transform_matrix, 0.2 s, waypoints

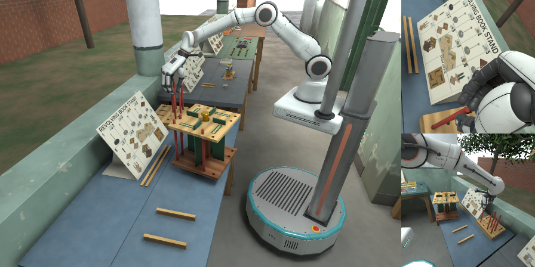R 697 383 246, 0 0 -100, 26 97 0, 15, tips 22 50 175, 33 86 177, 9 86 177, -14 57 90, -30 56 82. Base. Camera -262 1303 816, 54 -64 -55, -77 -63 -1
matrix: -0.965 0.261 0.004 0.697 0.261 0.965 0.000 0.383 -0.004 0.001 -1.000 0.246; gripper: 0.015; thumb: 0.022 0.050 0.175; index: 0.033 0.086 0.177; middle: 0.009 0.086 0.177; ring: -0.014 0.057 0.090; little: -0.030 0.056 0.082
base: 0.000 0.000 0.000

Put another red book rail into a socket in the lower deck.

gripper: 0.022; thumb: 0.022 0.045 0.177; index: 0.033 0.088 0.178; middle: 0.009 0.087 0.178; ring: -0.014 0.057 0.093; little: -0.030 0.056 0.085
